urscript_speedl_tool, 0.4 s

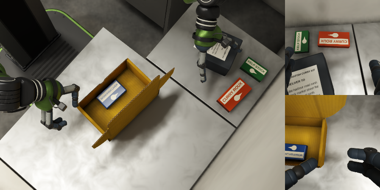R -210 1089 221, 38 87 -31, -59 -3 -81, 45, tips 0 -32 129, 12 31 130, -12 30 131. L 251 1118 396, 46 78 -43, -74 6 -68, 126, tips 0 75 146, 12 -74 147, -12 -74 147. Base. Camera 2030, 1 97 25, 100 -1 0

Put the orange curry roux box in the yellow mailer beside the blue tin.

speedl(in_tool([0.000, 0.000, 0.000, 0.00, 0.00, 0.00]), a=5) # right
rq_move(162) # right
set_thumb([0.000, 0.000, 0.000]) # right
set_index([0.000, 0.000, 0.000]) # right
set_middle([0.000, 0.000, 0.000]) # right
speedl(in_tool([0.095, -0.002, 0.165, -0.04, -0.46, -0.10]), a=5) # left
rq_move(0) # left
set_thumb([0.000, 0.000, 0.000]) # left
set_index([0.000, 0.000, 0.000]) # left
set_middle([0.000, 0.000, 0.000]) # left
set_base([0.000, 0.000, 0.000])
